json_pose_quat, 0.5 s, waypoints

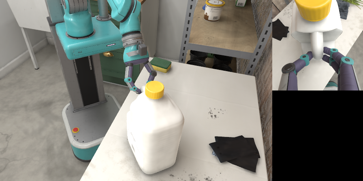R 666 41 208, 61 -6 -79, -9 -100 0, 16, tips 0 -15 122, 10 16 123, -10 15 123. Camera 1078 -179 606, -68 33 -66, 43 90 0
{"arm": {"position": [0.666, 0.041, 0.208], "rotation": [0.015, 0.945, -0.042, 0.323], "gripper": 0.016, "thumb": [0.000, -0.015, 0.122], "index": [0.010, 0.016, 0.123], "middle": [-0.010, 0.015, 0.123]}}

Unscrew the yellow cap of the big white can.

{"arm": {"position": [0.662, 0.042, 0.213], "rotation": [0.014, 0.945, -0.043, 0.325], "gripper": 0.002, "thumb": [0.000, 0.013, 0.105], "index": [0.010, -0.005, 0.113], "middle": [-0.010, -0.007, 0.113]}}
